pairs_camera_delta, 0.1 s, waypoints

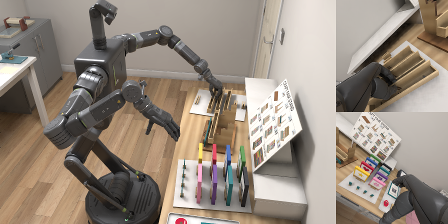R -23 85 1223, 1 82 57, 99 8 -14, 96, tips 15 -12 123, 21 106 124, 4 106 125, -13 107 122, -28 104 102. L 305 -101 2014, 1 82 57, -96 -15 25, 0, tips 15 -39 124, 24 -53 125, 6 -53 125, -10 -40 64, -21 -39 57. Base. Camera 1128, -1 -82 -57

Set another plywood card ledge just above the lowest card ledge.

R: position x=+0 y=+0 z=+0 rotation rx=+0.0 ry=+0.1 rz=-0.2 thumb thumb_x=+0 thumb_y=+0 thumb_z=+0 index index_x=+0 index_y=+0 index_z=+0 middle middle_x=+0 middle_y=+0 middle_z=+0 ring ring_x=+0 ring_y=+0 ring_z=+0 little little_x=+0 little_y=+0 little_z=+0 | L: position x=-1 y=-38 z=-51 rotation rx=+0.1 ry=-0.8 rz=+0.1 thumb thumb_x=+1 thumb_y=-12 thumb_z=-4 index index_x=-2 index_y=+6 index_z=-2 middle middle_x=+0 middle_y=+6 middle_z=-3 ring ring_x=+0 ring_y=+0 ring_z=-6 little little_x=+0 little_y=-1 little_z=-4 | base forward=+0 left=+0 turn_left=+0.0
